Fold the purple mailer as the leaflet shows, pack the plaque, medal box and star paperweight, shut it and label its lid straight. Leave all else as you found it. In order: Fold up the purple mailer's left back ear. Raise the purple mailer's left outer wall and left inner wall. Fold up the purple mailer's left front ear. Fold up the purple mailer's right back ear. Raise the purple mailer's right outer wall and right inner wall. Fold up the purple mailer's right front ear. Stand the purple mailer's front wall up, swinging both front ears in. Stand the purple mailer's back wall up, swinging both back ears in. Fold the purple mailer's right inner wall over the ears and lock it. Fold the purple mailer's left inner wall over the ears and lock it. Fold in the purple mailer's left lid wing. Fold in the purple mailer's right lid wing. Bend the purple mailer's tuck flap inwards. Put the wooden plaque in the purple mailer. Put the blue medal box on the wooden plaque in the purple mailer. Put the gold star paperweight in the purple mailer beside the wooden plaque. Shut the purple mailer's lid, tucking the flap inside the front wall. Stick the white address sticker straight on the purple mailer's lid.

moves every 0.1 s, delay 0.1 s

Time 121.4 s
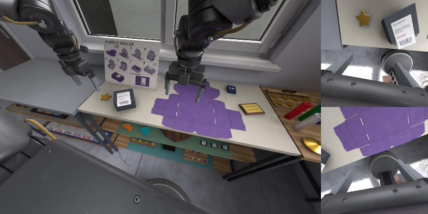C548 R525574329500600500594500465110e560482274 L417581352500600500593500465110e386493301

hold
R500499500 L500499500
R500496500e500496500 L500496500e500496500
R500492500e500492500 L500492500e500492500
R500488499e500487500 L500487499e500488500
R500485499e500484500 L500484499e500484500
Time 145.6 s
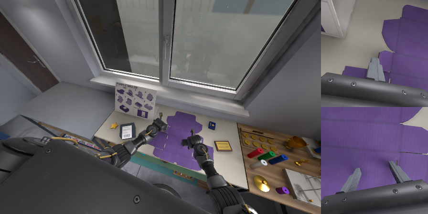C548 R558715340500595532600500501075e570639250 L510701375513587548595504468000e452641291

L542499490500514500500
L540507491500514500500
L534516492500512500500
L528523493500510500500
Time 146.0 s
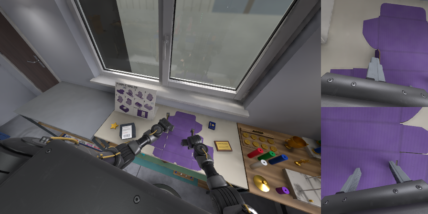C548 R557714340500595532600500501075e569639250 L524701370521587546588504453000e459640293

L519527495500506500500
L513525497
L505517499
L502508500
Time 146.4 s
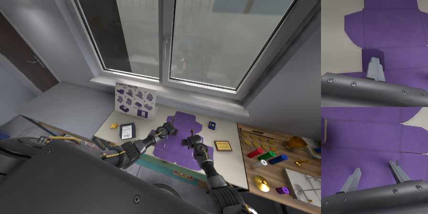C548 R557714340500595532600500501075e569639250 L531709368524586544584504446000e464638294

hold
hold
hold
hold
L501502502
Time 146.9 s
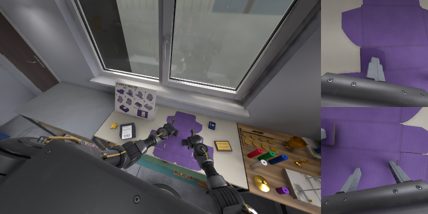C548 R558714340500595532600500501075e569639250 L532711368524586544584504447000e465638294

hold
L501502503
hold
hold
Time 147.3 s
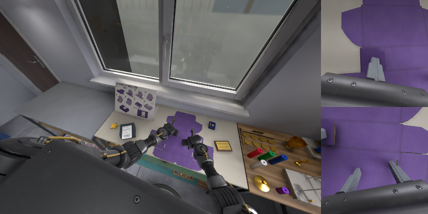C548 R558714340500595532600500501075e569639250 L532711368524586544584504446000e465638294

hold
L486495504497497501500
L470488507494494503500
L453480510491491505500
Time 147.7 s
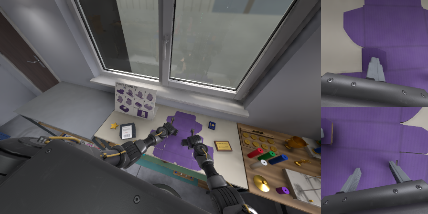C548 R557715340500595532600500501075e569639250 L526709369521588542586503450000e462639294

L445478510489490506500
L437485504486490507500
L435497495483492508500
L434510485480494509500
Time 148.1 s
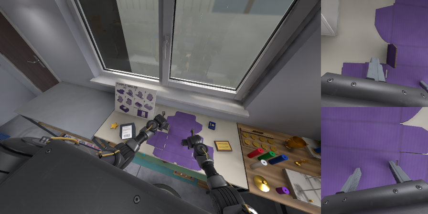C548 R558714340500595532600500501075e569639250 L504703370509595528592503460000e455641292

L435516480479495509500
L439520478480496509500
L445521480482497508500
L461522486487498506500
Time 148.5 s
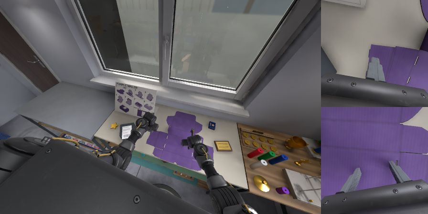C548 R558714340500595532600500501075e569639250 L480709362498600503593503464000e452641290

L479522492492499504500
L493518497
L499513500
L504508500
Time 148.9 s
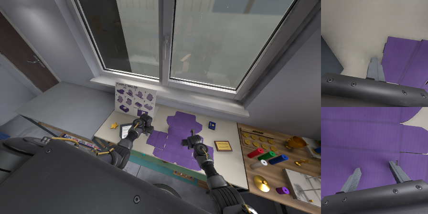C548 R558714340500595532600500501075e569639250 L474716359495600496594504465000e451641292

L508504499
L510503498
L509503498
L507503499
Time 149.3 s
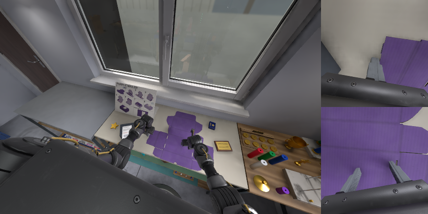C548 R558715340500595532600500501075e570639250 L476716359494600497594504465000e452641292

L505502499501500499500
L504500500507500497500
L503496500513501494500
L504493500518501492500
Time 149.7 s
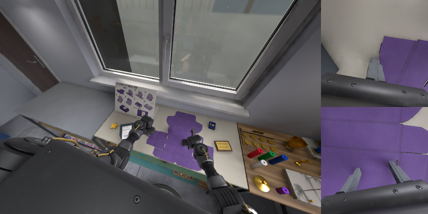C548 R558714340500595532600500501075e570639249 L477715358497600505594504466000e449643287

L504490499519501492500
L505487499519500492500
L506481499519500492500e469504470
L509473498520498492500e466501473
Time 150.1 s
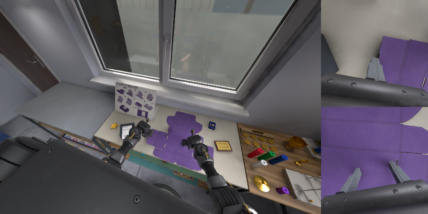C548 R558714340500595532600500501075e570639250 L477710358507595531594504467000e439646274

L513464496520497493500
L521457493519498493500
L529454491517500493500
L538458488514501494500
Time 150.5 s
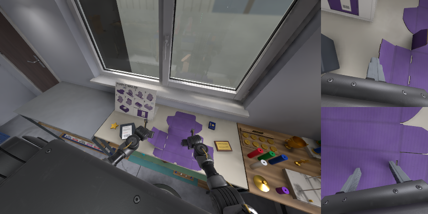C548 R558715340500595532600500501075e570639250 L484695356513583554595504470000e426645269

L543464487511501496500
L547472485
L549479485502501499500
L553489485500505500500
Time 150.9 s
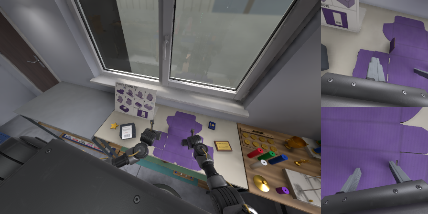C548 R558715340500595532600500501075e570639250 L501682350517576562595503470000e431645275

L554498485500511500500
L554508485500515500500
L550517486500516500500
L543524489499516500500
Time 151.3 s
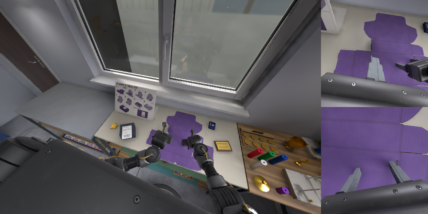C548 R558715340500595532600500501075e569639250 L521684344527576559589504454000e442646275

L534526491499514500500
L520519494499510499500
L508510497
hold
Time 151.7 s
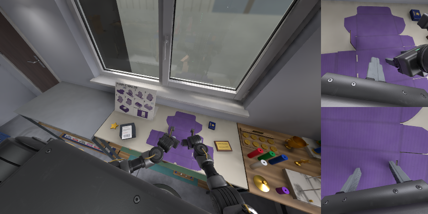C548 R557715340500595532600500501075e569639250 L530691342535576554582503442000e446646273

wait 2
L501501502
hold
L501500503
hold
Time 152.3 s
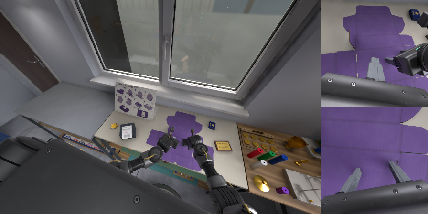C548 R558715340500595532600500501075e569639250 L530691342535576554582503442000e446646272

hold
hold
L485498503500497501500
L468495505500494501500
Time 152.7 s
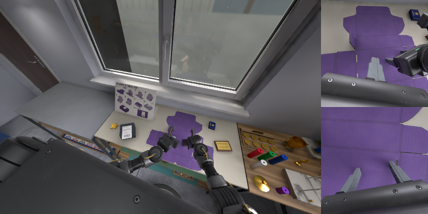C548 R558715340500595532600500501075e569639250 L530691342535576554582503442000e445646273

L449492506500491500500
L439490508499490500500
L434491509498489501500
L436496512495490503500
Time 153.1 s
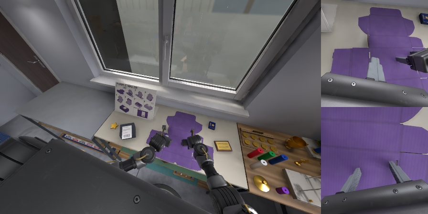C548 R558715340500595532600500501075e569639250 L513687343529577557587503451000e434646270

L446511517487492506500e492500488
L455526523479493510500e531506489
L462538525472495512500e561508502
L465543525469496514500e564502527
